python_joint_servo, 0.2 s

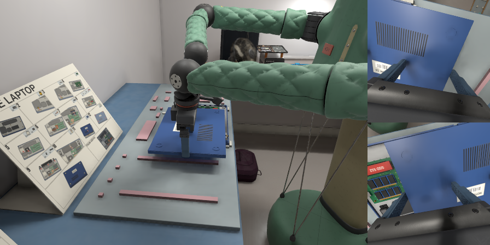R joints 97 28 -103 107 92 -72 -85, 727 30 75, 4 12 -99, 29 95 13, 110. L joints 92 49 -97 101 -84 80 33, 795 243 75, -4 -12 -99, 29 95 -12, 110. Torso joints 640. Base. Camera 921 911 467, -15 -89 -44, -98 18 -1
right.servo_j([1.692, 0.496, -1.795, 1.859, 1.602, -1.249, -1.489])
right.gripper.move(0.110)
left.servo_j([1.605, 0.863, -1.688, 1.758, -1.471, 1.402, 0.581])
left.gripper.move(0.110)
torso.move(0.640)
base.move(0.000, 0.000, 0.000)

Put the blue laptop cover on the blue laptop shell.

right.servo_j([1.696, 0.588, -1.802, 1.946, 1.589, -1.244, -1.495])
left.servo_j([1.601, 0.823, -1.686, 1.816, -1.472, 1.383, 0.673])
torso.move(0.642)
